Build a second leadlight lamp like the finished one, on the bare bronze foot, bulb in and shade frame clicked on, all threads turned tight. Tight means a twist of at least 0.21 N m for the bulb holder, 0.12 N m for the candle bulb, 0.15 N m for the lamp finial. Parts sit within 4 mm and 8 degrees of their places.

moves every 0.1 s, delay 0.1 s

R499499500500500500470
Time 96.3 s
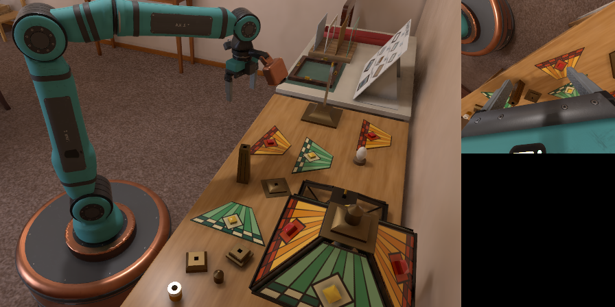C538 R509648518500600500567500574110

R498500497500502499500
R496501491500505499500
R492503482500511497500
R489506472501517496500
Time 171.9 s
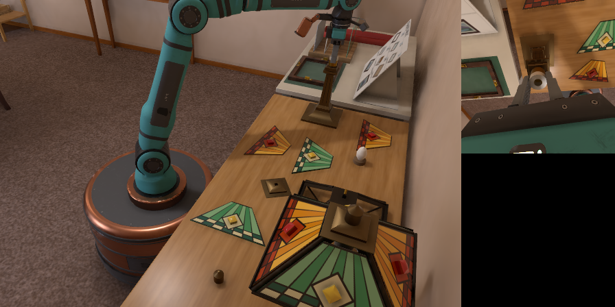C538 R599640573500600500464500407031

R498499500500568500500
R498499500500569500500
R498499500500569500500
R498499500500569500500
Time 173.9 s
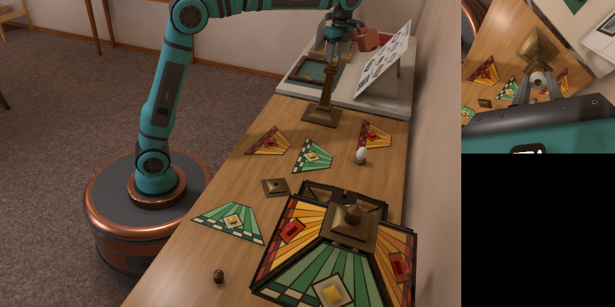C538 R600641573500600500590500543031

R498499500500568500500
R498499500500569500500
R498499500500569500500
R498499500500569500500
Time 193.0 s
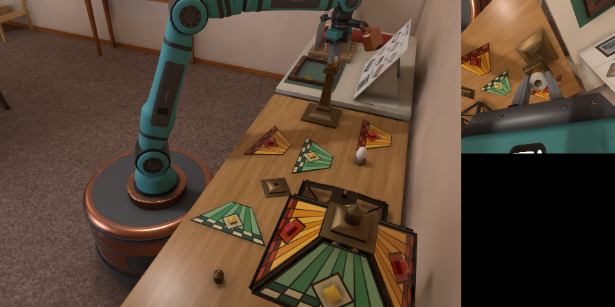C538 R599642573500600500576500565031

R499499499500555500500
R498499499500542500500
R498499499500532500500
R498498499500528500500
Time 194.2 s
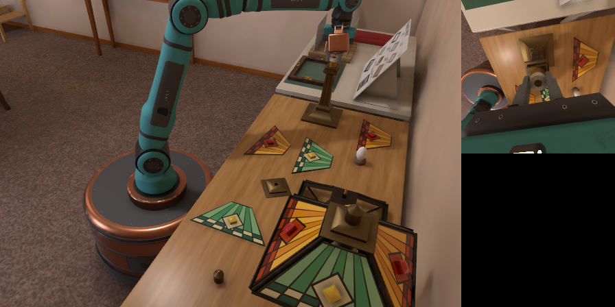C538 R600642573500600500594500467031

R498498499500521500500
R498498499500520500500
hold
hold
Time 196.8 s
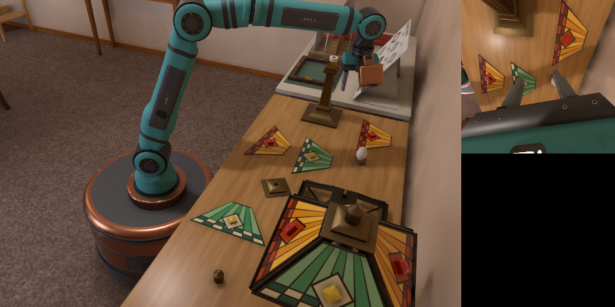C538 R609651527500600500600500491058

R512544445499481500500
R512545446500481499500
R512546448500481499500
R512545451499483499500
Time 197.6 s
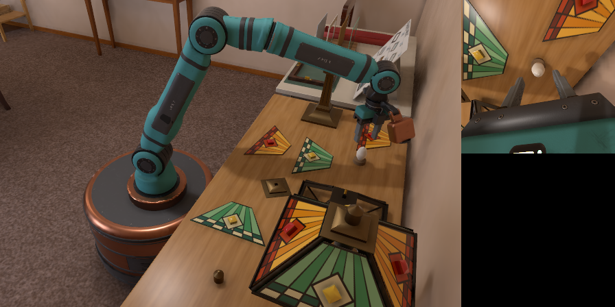C538 R617681496500600500596500529058

hold
R499499499500500500500
hold
hold
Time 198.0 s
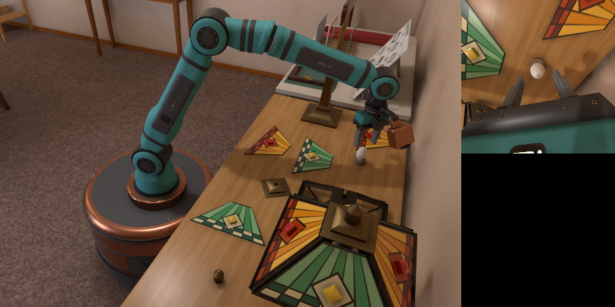C538 R618684496500600500596500529058

R499507500
R498516500
R498525499
R498528499
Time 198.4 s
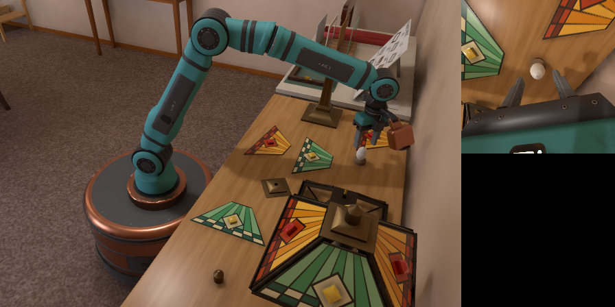C538 R618686495500600500596500529058

R499526499
R498522500
R499513500500500500500
hold
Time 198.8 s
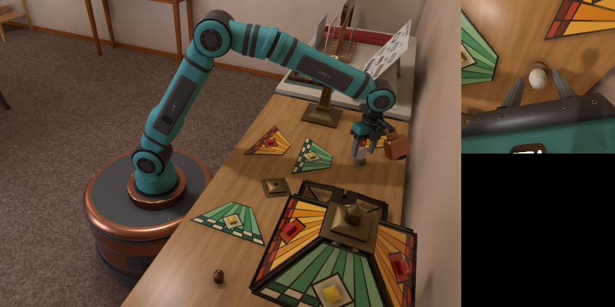C538 R618695495500600500596500529058

hold
R499499500500500500470
hold
hold
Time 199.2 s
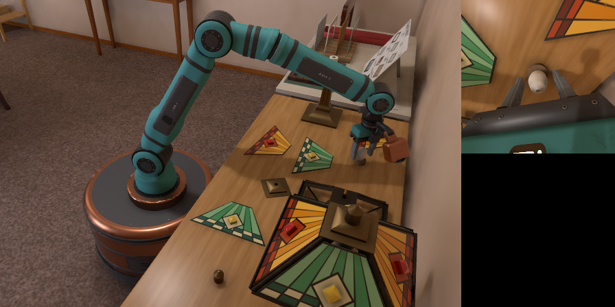C538 R617697495500600500596500529058

hold
hold
hold
R498487500500500500496
R498476501500499500500
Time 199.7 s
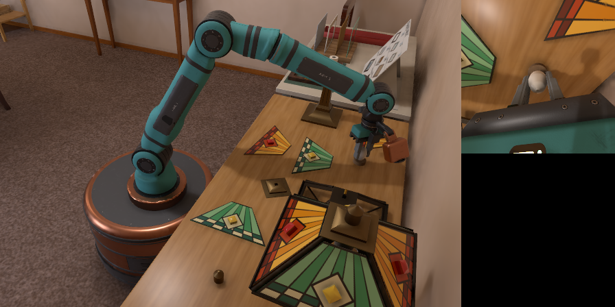C538 R617697495500600500596500529032

R496462506500494500500
R495455512500487500500
R493452518500481500500
R492452521500477500500
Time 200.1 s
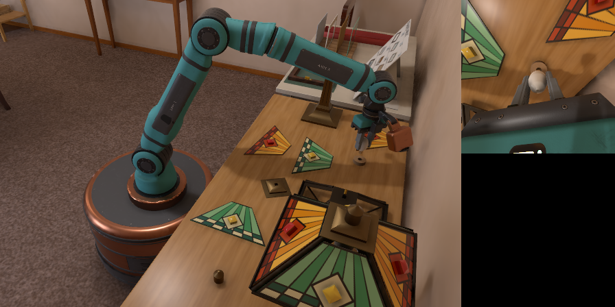C538 R617686497500600500593500537032

R492453522500475500500
R492456521500475500500
R492459521500475500500
R492461523500475500500
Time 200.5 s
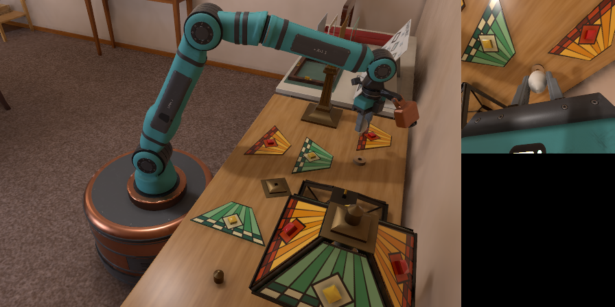C538 R614671504500600499579501561032

R492462525500475500500
R492462527501475500500
R491460529501475500500
R491460532501475500500
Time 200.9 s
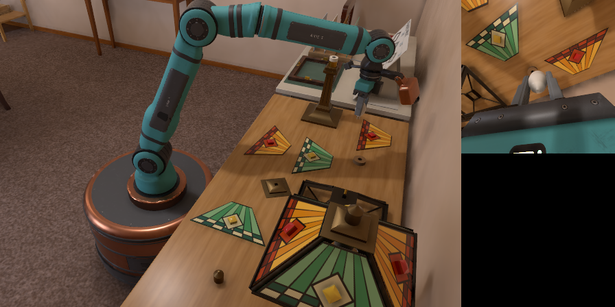C538 R612659512500600500559500581032

R491460535500475500500
R491459537500475500500
R490458540500475500500
R489457542500475500500
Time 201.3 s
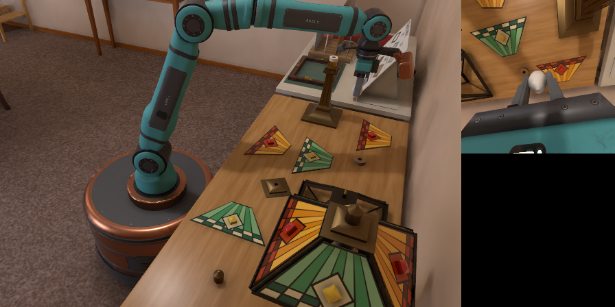C538 R609647524500600499533501594032

R489456547501475500500
R489456550501475500500
R489457551501475500500
R489460550500475500500
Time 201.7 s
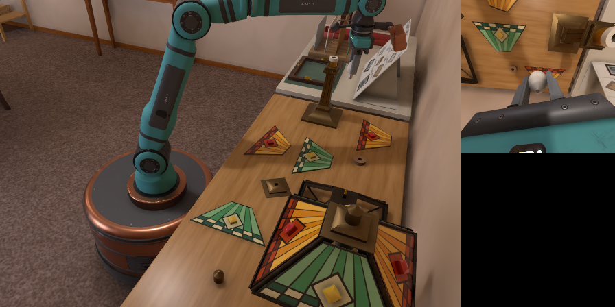C538 R606633539500600500505500600032

R489466547500475500500
R490472543500475500500
R491479539501475500500
R492486535501475501500
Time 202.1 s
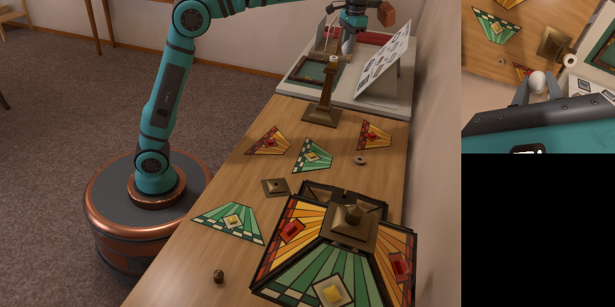C538 R603622554500600499477501597032

R493493532501476500500
R494500531500476500500
R494508532500476500500
R494514532500478500500
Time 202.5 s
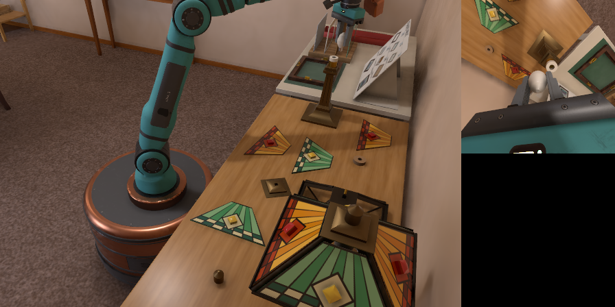C538 R601620564500600500451500587032

R495520525500484500500
R496522516
R497517507
hold
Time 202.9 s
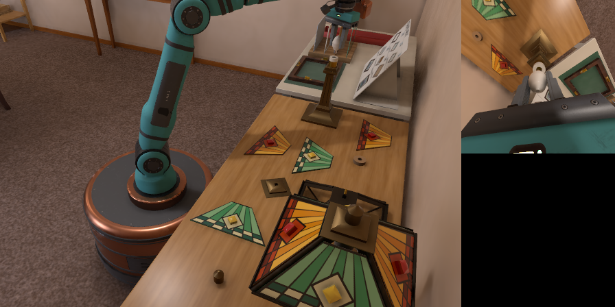C538 R600627572500600499436501577032

hold
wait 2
R499501500501500500500
R499504500
R499506500
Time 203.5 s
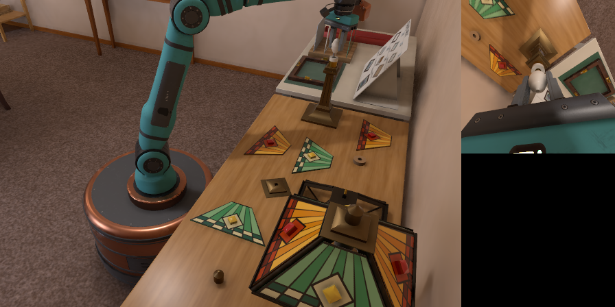C538 R599629573500600500436500577032

R499506500
R498504500
hold
R498500500500500500505
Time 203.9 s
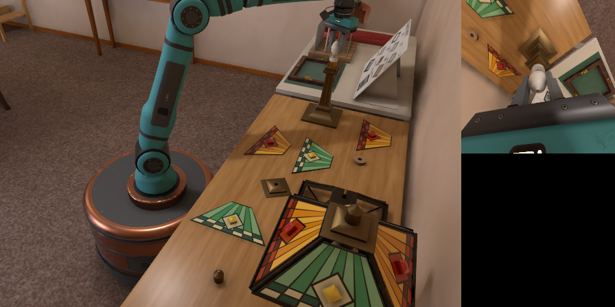C538 R600631573500600500436500577032

hold
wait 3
R498500500500521500500
R498500500500542500500
R498500500500559500500
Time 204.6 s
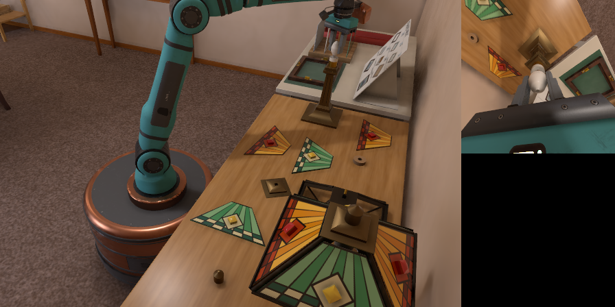C538 R600631573500600500444500583032

R498500500500565500500
R498500500500567500500
R498500500500568500500
R498500500500567500500
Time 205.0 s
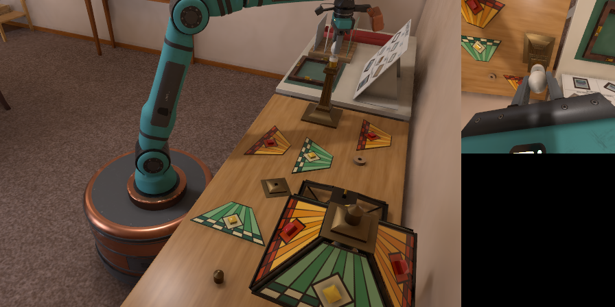C538 R600631573500600500513500599032

R498500500500567500500
R498499500500567500500
R498499500501568500500
R498499500501568500500
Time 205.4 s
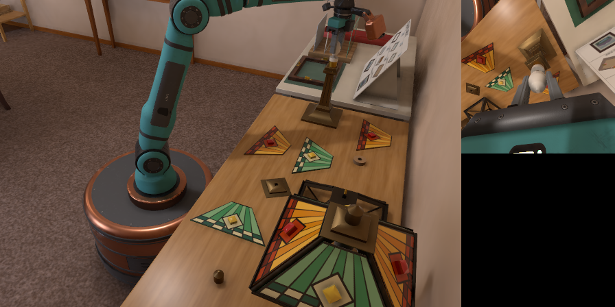C538 R600631573500600500571500571032

R498498500501567500500
R498498500500567500500
R498497500500566500500
R498497500500567500500
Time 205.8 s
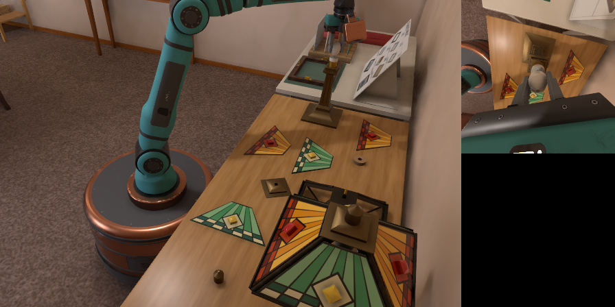C538 R600631573500600500600500493032

R498497501500567500500
R498496501500567500500
R498496501501563500500
R498496501501545500500
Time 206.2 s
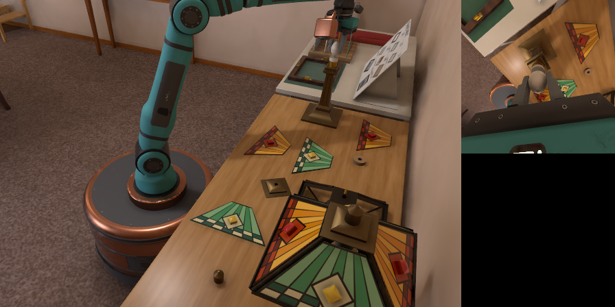C538 R599632572500600500567500426032

R498496500501525500500
hold
hold
hold
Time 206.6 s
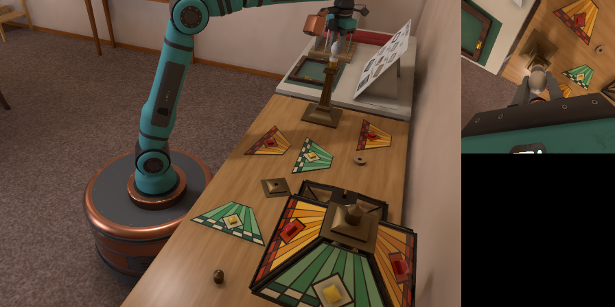C538 R599632572500600500542500409032

R498496501500500500500
hold
hold
hold
R498498500
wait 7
R498497500500497500510
R498496501500490500500
R499496501500471500500
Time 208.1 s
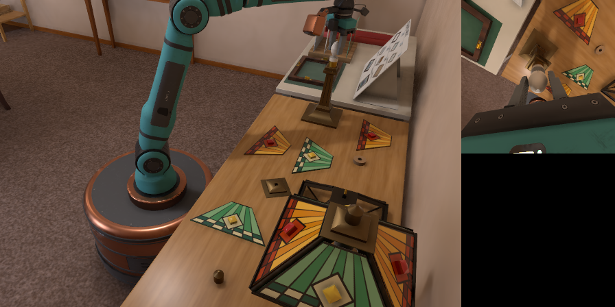C538 R599631573500600500543500410042

R499498500500451500500
R499499500500436500500
R498499500500429500500
R498499500500427500500
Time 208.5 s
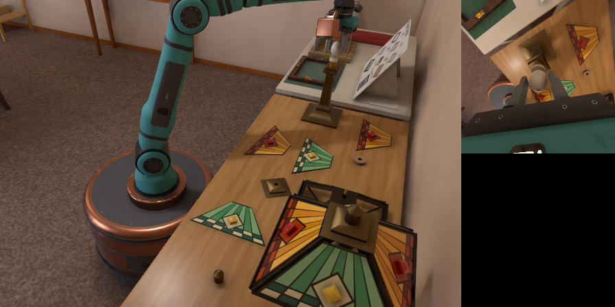C538 R599631573500600500583500444042

R499499500500427499500
R499499500500427499500
R499499500500427499500
R498499500500427499500
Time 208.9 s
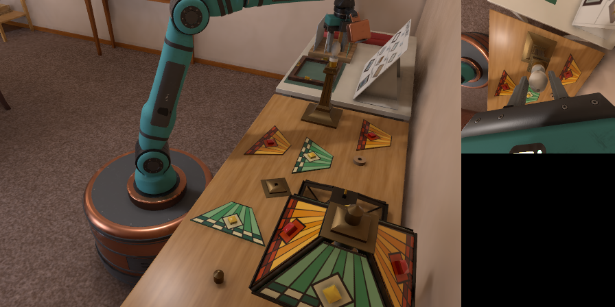C538 R599631573500600501597500523042

R498499500500427499500
R498498500500427499500
R498498500500427499500
R499499500500427500500
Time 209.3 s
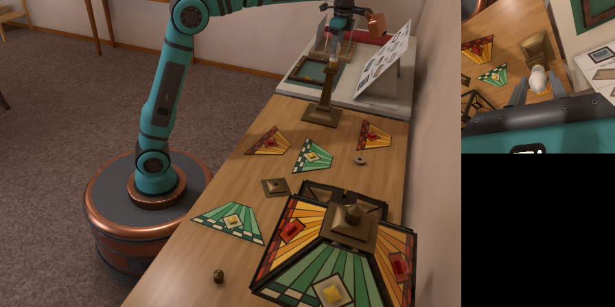C538 R599631573500600500549500587042

R499499499500427500500
R499499499500427500500
R499499500500427499500
R498498500501428499500
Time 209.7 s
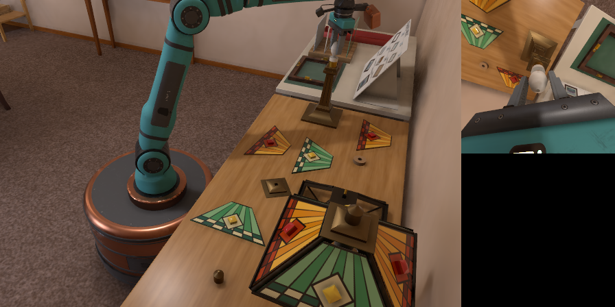C538 R599631573499600500469500595042

R498498500500428500500
R498498500500427500500
R499499500500427500500
R499499500500427500500
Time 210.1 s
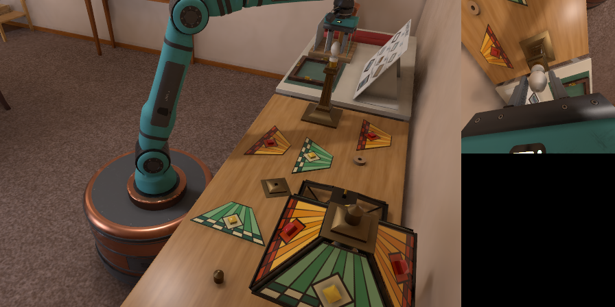C538 R599631573500600500409500542042

R499499500500427500500
R499499500500427500500
R499499500500427500500
R499499500500427500500
